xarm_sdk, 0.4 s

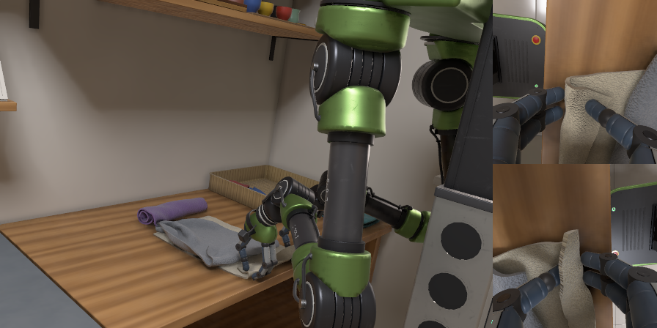R 337 -108 16, 6 0 -100, -100 4 -6, 12, tips 0 -14 143, 12 15 145, -12 15 145. L 334 75 19, 6 0 -100, 100 1 6, 22, tips 0 20 145, 12 -19 146, -12 -20 146. Base. Camera -284 892 533, 62 -75 -23, -74 -66 13
right.set_servo_cartesian([337.0, -108.4, 15.8, -176.6, 0.3, -92.6])
right.set_gripper_position(84)
right.move_thumb(0.0, -14.5, 143.4)
right.move_index(11.5, 14.8, 145.0)
right.move_middle(-11.5, 15.4, 145.1)
left.set_servo_cartesian([334.1, 75.0, 19.3, 176.5, 0.2, 90.8])
left.set_gripper_position(150)
left.move_thumb(0.0, 20.0, 144.7)
left.move_index(11.5, -19.2, 146.5)
left.move_middle(-11.5, -19.7, 146.0)
base.move(0.0, 0.0, 0.0)

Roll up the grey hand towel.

right.set_servo_cartesian([337.1, -108.5, 13.0, -176.8, 0.3, -92.6])
right.set_gripper_position(122)
right.move_thumb(0.0, -16.7, 144.9)
right.move_index(11.5, 16.3, 146.2)
right.move_middle(-11.5, 16.6, 146.3)
left.set_servo_cartesian([334.1, 75.0, 16.1, 176.9, 0.2, 90.8])
left.set_gripper_position(0)
left.move_thumb(0.0, 0.7, 137.0)
left.move_index(11.5, -3.6, 140.6)
left.move_middle(-11.5, -4.3, 140.5)
base.move(0.0, -0.1, 0.0)
